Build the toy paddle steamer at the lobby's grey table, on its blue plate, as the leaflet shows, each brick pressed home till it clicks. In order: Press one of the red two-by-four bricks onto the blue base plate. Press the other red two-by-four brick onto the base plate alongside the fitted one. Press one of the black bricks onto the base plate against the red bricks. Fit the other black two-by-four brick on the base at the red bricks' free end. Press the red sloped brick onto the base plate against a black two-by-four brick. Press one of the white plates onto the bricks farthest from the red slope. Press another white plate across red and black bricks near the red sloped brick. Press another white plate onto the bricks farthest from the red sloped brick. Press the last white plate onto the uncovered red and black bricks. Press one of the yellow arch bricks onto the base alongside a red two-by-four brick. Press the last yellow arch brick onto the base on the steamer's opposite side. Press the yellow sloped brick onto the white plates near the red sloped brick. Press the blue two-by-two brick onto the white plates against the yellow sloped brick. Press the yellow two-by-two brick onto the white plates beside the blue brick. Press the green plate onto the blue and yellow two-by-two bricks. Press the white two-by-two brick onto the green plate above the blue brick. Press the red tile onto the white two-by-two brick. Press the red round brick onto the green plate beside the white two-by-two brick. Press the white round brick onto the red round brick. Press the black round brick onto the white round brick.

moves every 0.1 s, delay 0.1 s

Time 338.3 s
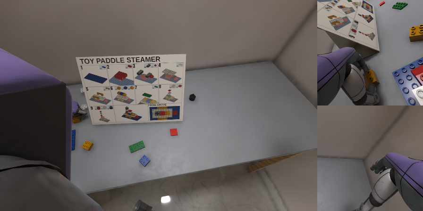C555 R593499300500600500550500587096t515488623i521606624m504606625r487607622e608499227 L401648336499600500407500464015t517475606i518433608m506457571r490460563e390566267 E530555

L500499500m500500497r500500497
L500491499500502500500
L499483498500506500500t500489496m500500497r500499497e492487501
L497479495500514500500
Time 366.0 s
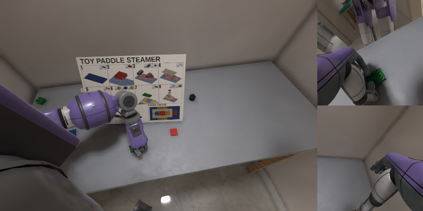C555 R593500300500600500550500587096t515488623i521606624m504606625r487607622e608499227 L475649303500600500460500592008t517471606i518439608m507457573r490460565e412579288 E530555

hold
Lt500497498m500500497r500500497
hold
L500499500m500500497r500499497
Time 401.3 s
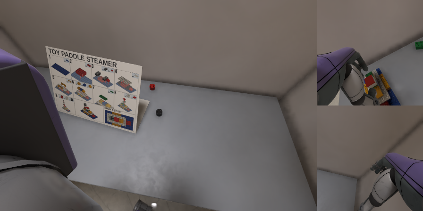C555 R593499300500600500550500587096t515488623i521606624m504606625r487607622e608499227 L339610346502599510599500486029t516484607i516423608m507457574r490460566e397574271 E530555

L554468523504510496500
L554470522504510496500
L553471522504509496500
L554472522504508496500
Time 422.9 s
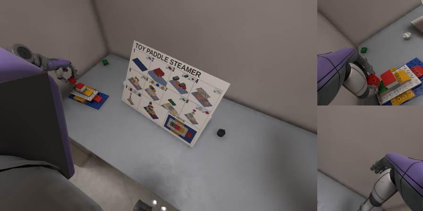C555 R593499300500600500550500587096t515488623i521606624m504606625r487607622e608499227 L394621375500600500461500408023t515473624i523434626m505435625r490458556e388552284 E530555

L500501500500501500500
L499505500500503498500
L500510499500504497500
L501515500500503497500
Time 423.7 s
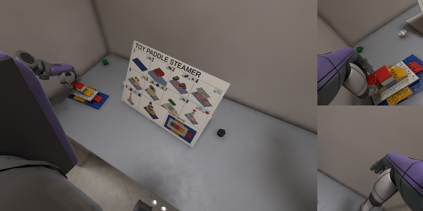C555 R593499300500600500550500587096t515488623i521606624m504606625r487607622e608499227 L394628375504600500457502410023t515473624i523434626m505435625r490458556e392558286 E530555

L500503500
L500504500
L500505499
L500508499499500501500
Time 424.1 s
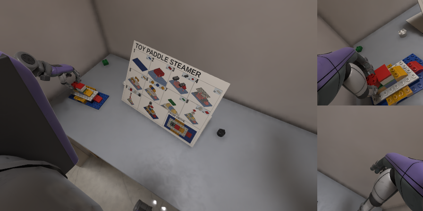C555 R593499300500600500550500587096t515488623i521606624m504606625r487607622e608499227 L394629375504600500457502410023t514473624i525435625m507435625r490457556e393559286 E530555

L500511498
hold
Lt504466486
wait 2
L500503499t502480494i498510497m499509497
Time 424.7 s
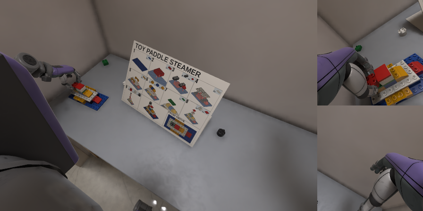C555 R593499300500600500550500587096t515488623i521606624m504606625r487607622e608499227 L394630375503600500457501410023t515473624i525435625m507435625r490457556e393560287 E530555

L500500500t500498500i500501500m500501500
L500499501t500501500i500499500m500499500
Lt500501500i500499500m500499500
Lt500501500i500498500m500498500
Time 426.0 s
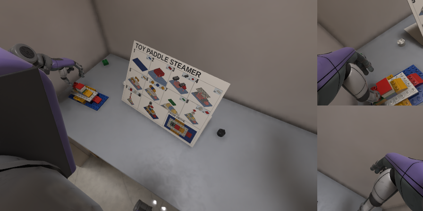C555 R593499300500600500550500587096t515488623i521606624m504606625r487607622e608499227 L399621376505600501454503411049t515485625i524421626m506421625r490459564e389554284 E530555

L559513517503505498500
L557518519501505499500
L556521519499504502500
L556522519498503504500
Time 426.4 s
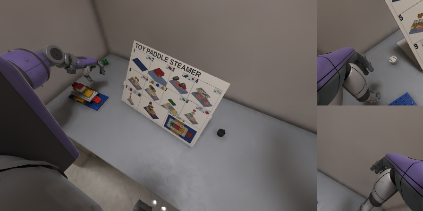C555 R593499300500600500550500587096t515488623i521606624m504606625r487607622e608499227 L425624383508600505448509415049t515485625i524421626m506421625r490459566e396559291 E530555

L549519518498502504500
L542516515498502504500
L529512511498501503500
L520509507499500502500
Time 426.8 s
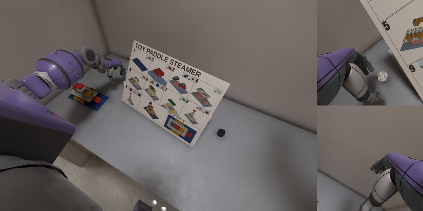C555 R593499300500600500550500587096t515488623i521606624m504606625r487607622e608499227 L447632390502600501444502417049t515485625i524421626m506421625r490459566e412567301 E530555

L509504503500500501500
L503501501
hold
hold
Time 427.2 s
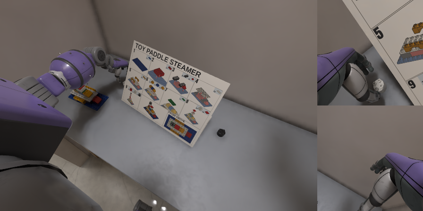C555 R593499300500600500550500587096t515488623i521606624m504606625r487607622e608499227 L452635392500600500444500417049t515485625i524421626m506421625r490459566e417569304 E530555

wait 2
L500514499t500494500i500505500m500505500
L500526498
L500523499i500505500m500505500
L500512500t500495500i500506500m500505500
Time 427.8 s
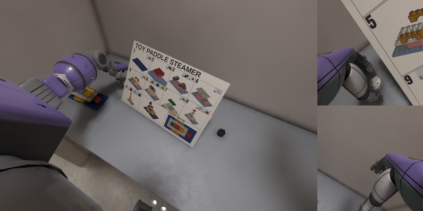C555 R593499300500600500550500587096t515488623i521606624m504606625r487607622e608499227 L452641392500600500444500417041t515481625i524425626m506425625r490459566e420571304 E530555

L500506500t500495500i500506500m500505500
Lt500495500i500506500m500505500
Lt500495500i500506500m500505500
Lt500495500i500506500m500505500
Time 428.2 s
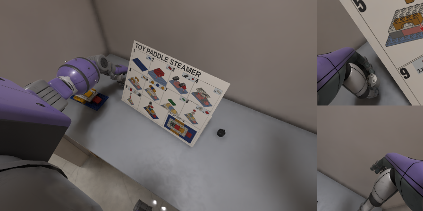C555 R593499300500600500550500587096t515488623i521606624m504606625r487607622e608499227 L452644392500600500444500417030t515476625i524432626m506431625r490459566e422572305 E530555

Lt500500499i500501500m500503500
Lt501486496i499507498m500506498r500500499
Lt503472491i498512496m499511495r500500497
Lt504463485i497518493m499516492
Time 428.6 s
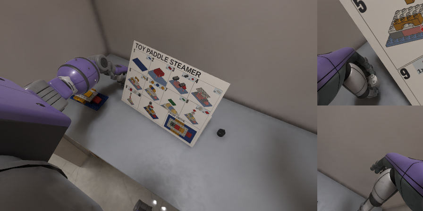C555 R593499300500600500550500587096t515488623i521606624m504606625r487607622e608499227 L452644392500600500444500417026t515475624i524434626m506434626r490459566e422572305 E530555

Lt504465486r500500497
Lt504465486i497518494m500516493r500500497
hold
Li497518494r500500497
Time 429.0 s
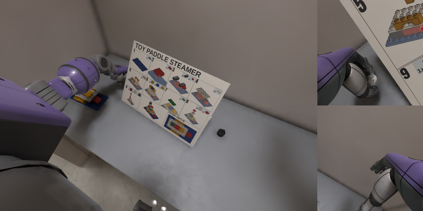C555 R593499300500600500550500587096t515488623i521606624m504606625r487607622e608499227 L452644392500600500444500417023t515473624i524435625m506434625r490459562e422572305 E530555

L500498500
L500491500r500499497
L500484500
L500481500
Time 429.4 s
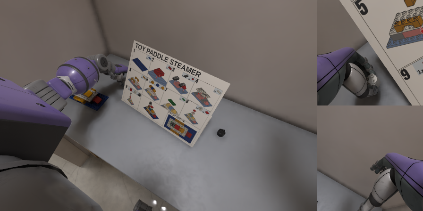C555 R593499300500600500550500587096t515488623i521606624m504606625r487607622e608499227 L452642391500600500444500417023t515473624i524435625m507434625r490459558e421572304 E530555

L500484500r500499498
L500491500
hold
hold
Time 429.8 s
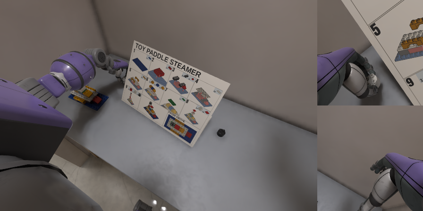C555 R593499300500600500550500587096t515488623i521606624m504606625r487607622e608499227 L452636392500600500444500417023t515473624i524435625m507434625r490458556e417569304 E530555

hold
Le503503499
Le508509497
Le511513495
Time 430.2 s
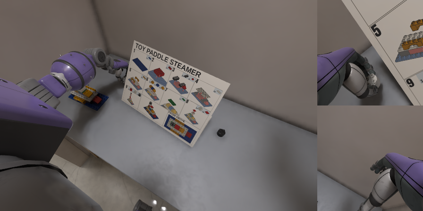C555 R593499300500600500550500587096t515488623i521606624m504606625r487607622e608499227 L452636392500600500444500417023t515473624i524435625m507434625r490458556e418570304 E530555

Le513514495
Le514514495
Le515513496
Le516512497
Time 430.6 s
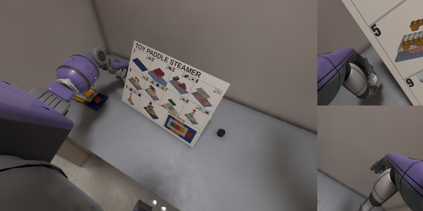C555 R593500300500600500550500587096t515488623i521606624m504606625r487607622e608499227 L452636392500600500444500417023t515473624i524435625m507434625r490458556e423576302 E530555

hold
hold
hold
L495491499500499500500
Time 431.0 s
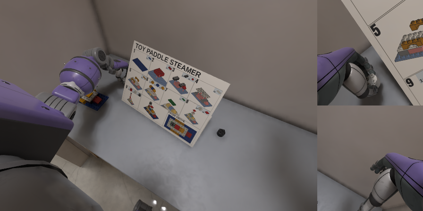C555 R593500300500600500550500587096t515488623i521606624m504606625r487607622e608499227 L452636392500600500444500417023t515473624i524435625m507434625r490458556e427579301 E530555

L488481498500498500500
L476477494500498500500
L464478490500497500500
L453480487500496500500
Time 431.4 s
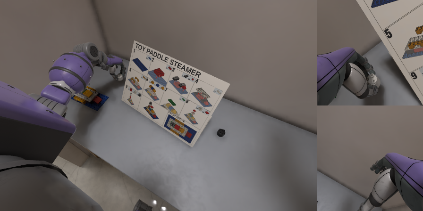C555 R593500300500600500550500587096t515488623i521606624m504606625r487607622e608499227 L445629390500600500446500416023t515473624i524435625m507434625r490458556e422578298 E530555

L446482485499495500500e470493481
L443484484499494500500e473493481
L444487484500494500500
L443488484500495500500
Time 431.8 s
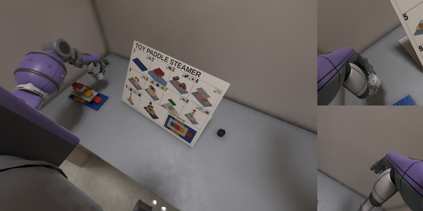C555 R593499300500600500550500587096t515488623i521606624m504606625r487607622e608499227 L421621383500600500453500412023t515473624i524435625m507434625r490458556e409575291 E530555

L444491484499495500500
L450494486500496500500
L459500488500497501500
L474508493499498501500
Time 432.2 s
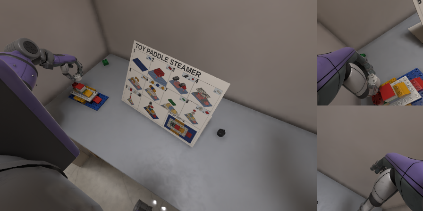C555 R593499300500600500550500587096t515488623i521606624m504606625r487607622e608499227 L401617378500600501458501409023t515473624i524435625m507434625r490458556e400570284 E530555

L487512497
L495509499
hold
hold
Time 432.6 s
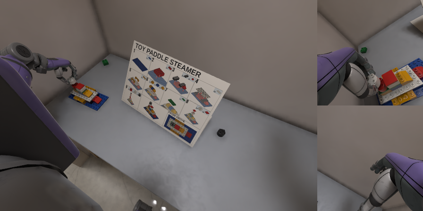C555 R593499300500600500550500587096t515488623i521606624m504606625r487607622e608499227 L393621375500600500460500408023t515473624i524435625m507434625r490458556e399570283 E530555

hold
hold
hold
L501500500
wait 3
L501502499501501499500
L502503499501503498500
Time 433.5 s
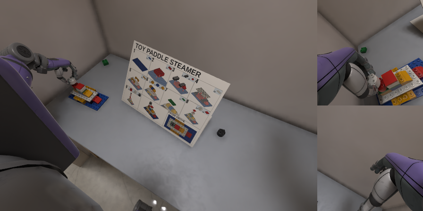C555 R593499300500600500550500587096t515488623i521606624m504606625r487607622e608499227 L393621375500600500460499408023t515473624i524435625m507434625r490458556e399570283 E530555

L502506499
L501506499
L501505499
L501502500
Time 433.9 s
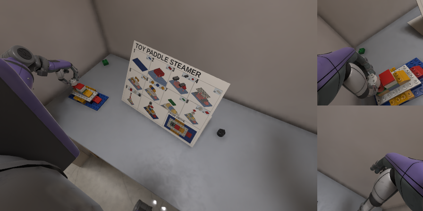C555 R593499300500600500550500587096t515488623i521606624m504606625r487607622e608499227 L394623375501600500458501409023t515473624i524435625m507434625r490458556e400571283 E530555

L501502500
L500503500
L500504499
L500506499499500500500
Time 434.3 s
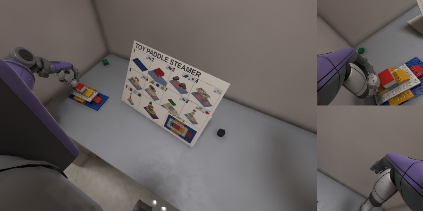C555 R593499300500600500550500587096t515488623i521606624m504606625r487607622e608499227 L394624375501600501458501409023t515473624i524435625m507434625r490458556e400571283 E530555

L500509499t505465485r500499500
L499511498
L499509498499500500500
L500508498
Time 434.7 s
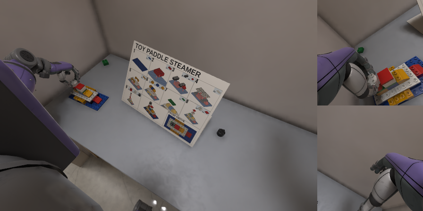C555 R593500300500600500550500587096t515488623i521606624m504606625r487607622e608499227 L394625375501600500457501410023t515473624i524435625m507434625r490457556e401571284 E530555

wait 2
L500504499t502482495i498510497m499508497
L500500500t500501500i500501500m500501500
L501499500i500499500m500499500
L500500500t500501500i500498500m501499500
